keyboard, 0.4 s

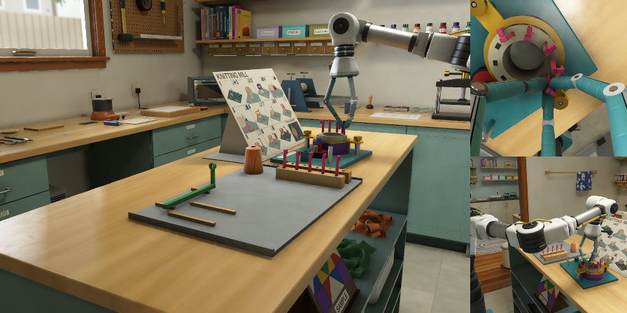R 339 206 1315, 6 100 -5, 97 -7 -25, 3, tips 0 -9 199, 7 4 199, -7 3 200. Camera 311, 0 23 97, 100 1 0

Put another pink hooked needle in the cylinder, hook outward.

> w1 x3 index 2 0 0
